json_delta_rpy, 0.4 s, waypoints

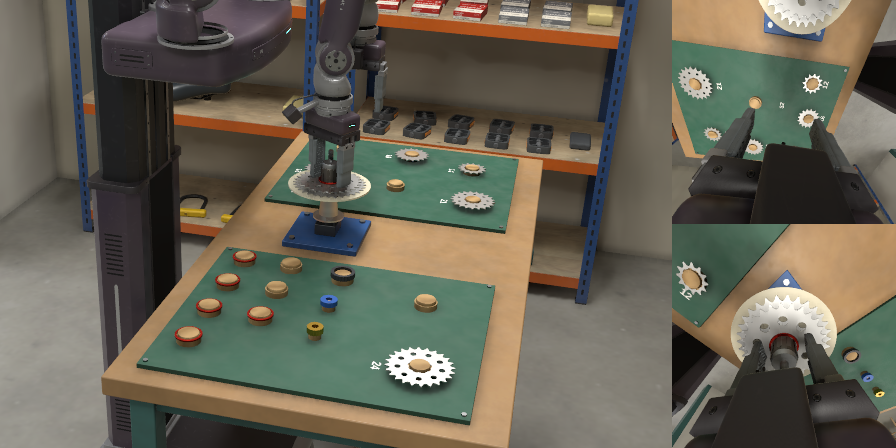R 292 -122 118, 0 1 -100, 87 -50 0, 57. L 294 69 198, 0 -1 -100, -100 4 0, 80. Base. Camera 667 -1740 793, -20 88 -42, 97 24 4

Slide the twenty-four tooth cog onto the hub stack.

{"right": {"position": {"x": -6.8, "y": -10.1, "z": 82.7}, "rotation": {"roll": -0.4, "pitch": 0.1, "yaw": 0.0}}, "left": {"position": {"x": 0.2, "y": 0.4, "z": -0.1}}, "base": {"forward": 0.1, "left": -0.5, "turn_left": 0.0}}
